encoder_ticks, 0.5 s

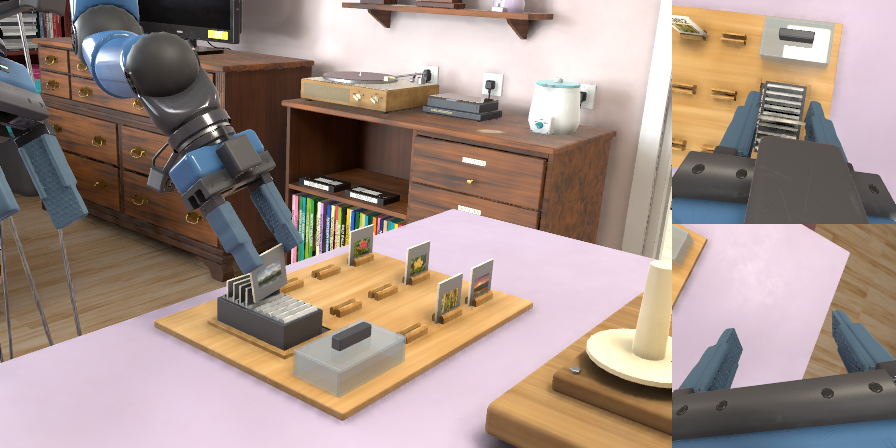R joints 3 6 111 2 -81 146, 585 -228 207, 59 2 -81, 44 -85 30, 94. L joints -28 12 84 -24 -66 24, 593 36 108, 60 9 -79, -7 -98 -17, 49. Torso joints 793. Camera 1096 -549 378, -56 78 -30, 81 59 4
2076,2115,3306,2075,1131,3705,94,1730,2179,3009,1779,1295,2325,49,793

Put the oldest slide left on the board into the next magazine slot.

2076,2115,3306,2075,1131,3705,94,1732,2183,2986,1781,1309,2329,45,793
